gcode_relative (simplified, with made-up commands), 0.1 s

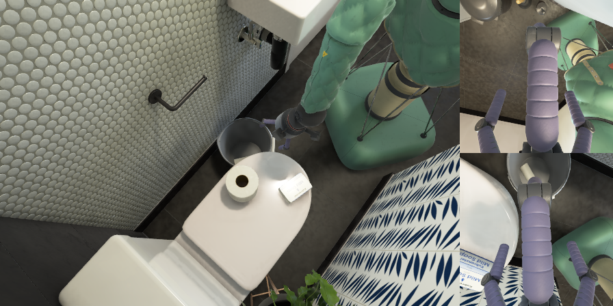R 158 -616 576, -23 -22 -95, -97 2 23, 102. L 430 180 993, 0 0 -100, 0 -100 0, 102. Camera 493 -793 1460, -32 0 -95, 21 98 -7

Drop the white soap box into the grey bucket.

T1 G91 G1 X21.8 Y3.1 Z-3.9 A1.6 B-1.3 C-1.1 S102.0
